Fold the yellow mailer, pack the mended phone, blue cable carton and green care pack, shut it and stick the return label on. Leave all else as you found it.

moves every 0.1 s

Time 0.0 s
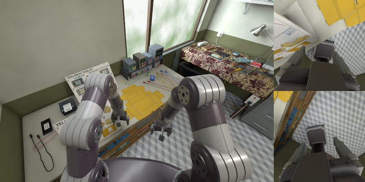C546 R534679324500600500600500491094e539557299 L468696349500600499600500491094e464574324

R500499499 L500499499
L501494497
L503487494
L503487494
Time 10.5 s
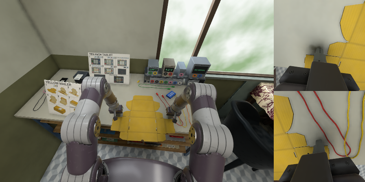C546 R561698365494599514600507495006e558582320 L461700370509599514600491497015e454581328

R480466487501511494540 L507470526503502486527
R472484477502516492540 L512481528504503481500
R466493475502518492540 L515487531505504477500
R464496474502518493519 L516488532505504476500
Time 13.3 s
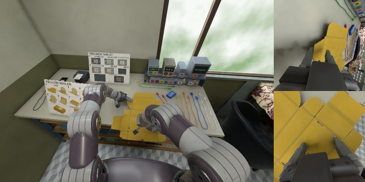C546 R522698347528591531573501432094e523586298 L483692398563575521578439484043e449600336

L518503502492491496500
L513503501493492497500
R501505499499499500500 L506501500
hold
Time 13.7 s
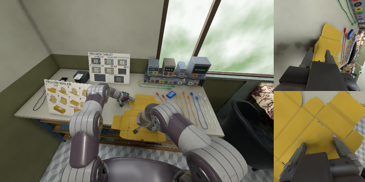C546 R521698347527591530573500432094e523585299 L487693399563575521577436497042e451601337

hold
L500504503501503500466
L499507505501505500500
L499505504
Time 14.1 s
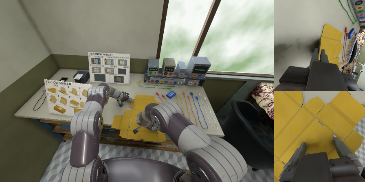C546 R521698347527591530573500432094e523585299 L487695400564574519577436494007e451604338

L500499501501503500500
R502505498 L501484495507508500500
L500469489512513501500
L499463482514515503500
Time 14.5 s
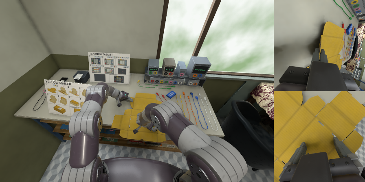C546 R521698347527591530573501431094e523585299 L486690398566573519575437480007e450600337

L499464477515516505500
L499468473515515507500
L498472470515514508500
L497476467514513510500
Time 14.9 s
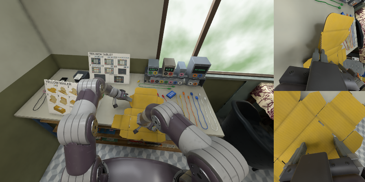C546 R521698347527591531573502432094e523585298 L485676388563575522573453451007e451582327

L497480465514511511500
L498486463515510513500
L498490461515508514500
L497496460514506514500
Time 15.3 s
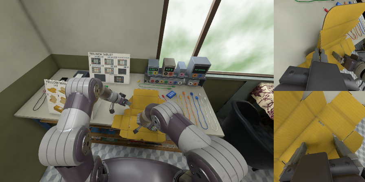C546 R521698347527591530573501432094e523586299 L483670373552579532572479434007e454569311

L497500462513504514500
L498503470510502512500
Re500503502 L499505478507501509500e505499474
L500505483505501507500
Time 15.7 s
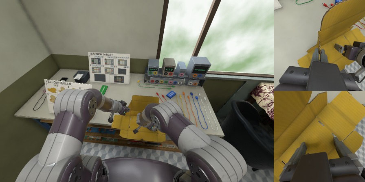C546 R521698348527591530573500432094e523586299 L482669362540581543572501430008e456567295

L500505485505501506500
L500504490e501502490
L501503495500500501500e501498501
hold
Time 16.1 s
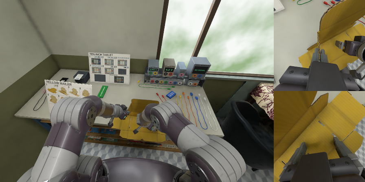C546 R521699348527591530573500432094e523586300 L481672357535581548571510431008e457568290

hold
L506498516492500493534
L511495533485499485500
L511498543480496482500
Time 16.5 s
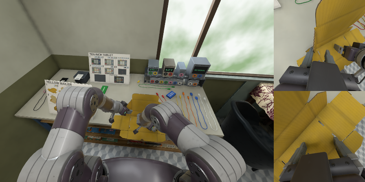C546 R521699348527591530574500432094e522586300 L484670364543581540572496431042e456566303

L509503548479490483500
L501505547482489488500
R502505499 L489504542488493495500
L474500530496503502500
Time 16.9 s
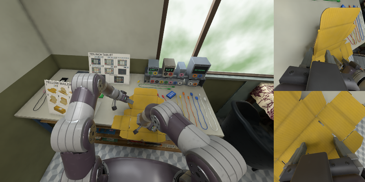C546 R521699347527592530574500432094e522586299 L484672383553581525577467445042e453573323

L461497514504516508500
R501499501498499501500 L455504500503514508500
R500489505494497503500 L457520492494498503500
R498485509489492506500 L469530489485483498500
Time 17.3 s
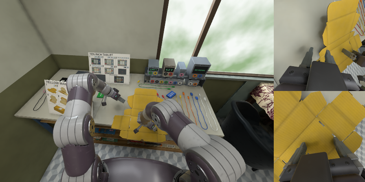C546 R521697348524593527575499434094e523584301 L466676385549585517572471437042e444577326

R496491512485486508500 L484531489480475495500
R496498513483482509500 L496529490479472494500
R497501514483481510500 L503528491480470494500
R496501514483481511500 L504521493485477495500
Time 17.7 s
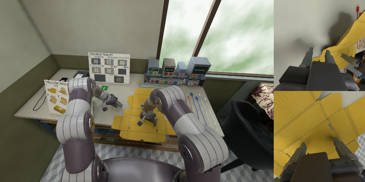C546 R520695353509599507589496454094e527580313 L463689381551585512585451481042e441585330

R494501513483480511500 L503509495493489497500
R495503509487484509500 L501501498498497499500
R498507504494492505500
R500510500
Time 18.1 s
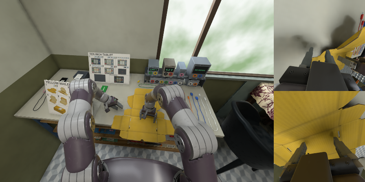C546 R518697357497599489597500474094e531587320 L463692380552585511585448493042e441587331

R500512499
R500510499
hold
hold
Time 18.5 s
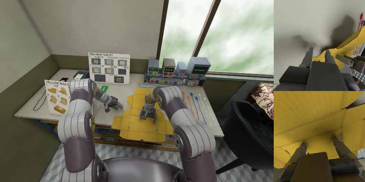C546 R518700358497599490597500474094e530589322 L463691380552585511585448493042e441587332

hold
hold
hold
L503512502500501499460
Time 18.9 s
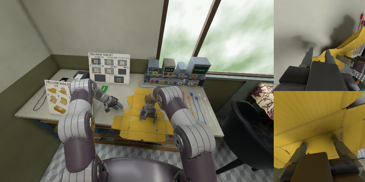C546 R518700358497599490597500474094e530589322 L463692381552585511585448493040e441588332

L507524505499502496460
L515521504498502492475
L522509499499501489500
L520496492502499493500
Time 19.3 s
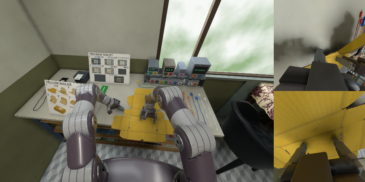C546 R518700358497599489597500474094e531589322 L469699381561579508579440492000e441598336

L515487486505496500500
L512483482506495503500
L516484478506496503500
L518487480507496504500
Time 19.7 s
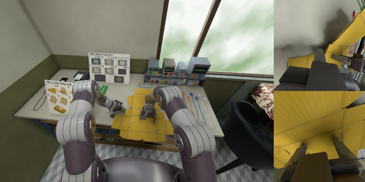C546 R518700358497599490597500474094e530589322 L475692374558579520582443491000e445587330

L520491482507496506500
L523495486506496508500
L526498489505497510500
L527504493504499511500
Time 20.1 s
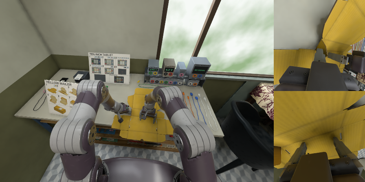C546 R518700359497599490597500474094e530589322 L484691369547583529588453491000e455580322

L524509496502500511500
L515507498501500507500
L504501499500500501500
L488494501499500494500
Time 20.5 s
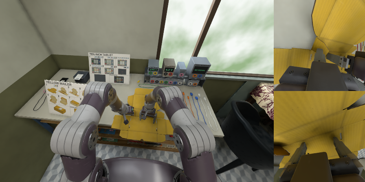C546 R517700359497599490597500474094e530589322 L489693368540587531592461491000e462580320

L475490504498501489500
L470493508495502487500
L470498509492502488500
L470499497490497493500
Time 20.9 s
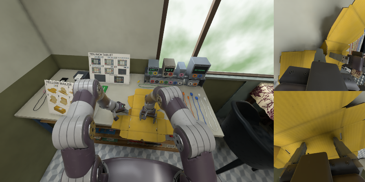C546 R518700358497599490597500474094e530589322 L477691370555581523583445494000e449582325

L470496484490491498500
L471493477490488501500
L472493478490488502500
L483495486493492501500
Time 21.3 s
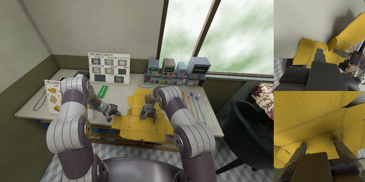C546 R518700359497599490597500474094e530589322 L465688362551584520583446515000e441577323

L494498495
hold
L501500500500500501500
hold
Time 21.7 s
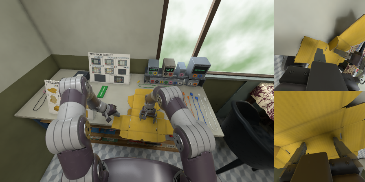C546 R518700358497599490597500474094e530589322 L464688362550584519583446517000e441576322

hold
R501507498 L510496481496485497540
R501508498 L519493463493470494540
L522492454491464493540
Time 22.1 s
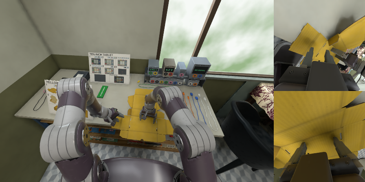C546 R518700359497599490597500474094e531589322 L469686352548583528572444542051e444573317

L523494455490464493528
L525501457490467491500e522495476
L529508458490470489500
L532515462491474487500
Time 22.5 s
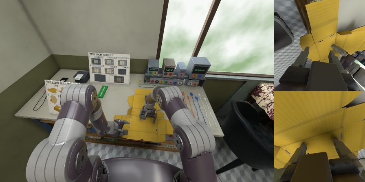C546 R518700359497599490597500474094e530589322 L480687333543582538535446577068e453570306

L532521467492478486500
L526531480493484488500
L519537494495490492500
L512527509498495495500
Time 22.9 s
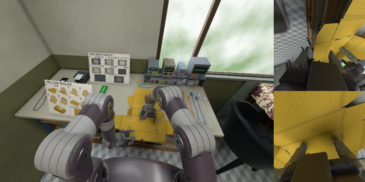C546 R518700359497599490597500474094e530589322 L490701326546579540510450586068e464584309

L506509518
Re500506503 L502493516e494493486
L501484509
L502479507
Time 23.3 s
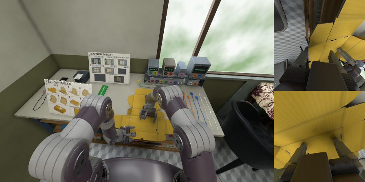C546 R518698359497600491596500474094e530588322 L491697331547579540509450586068e463583306

L502477511
R501509498 L503477514
L504478516
L505480519
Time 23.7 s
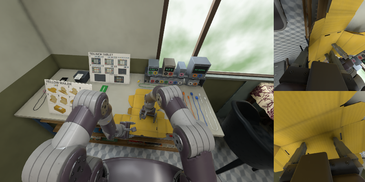C546 R518698360498600491596499473094e530588323 L491688335547579540510451587069e462574303

L505483522
L504488524
L504494526
L504499527
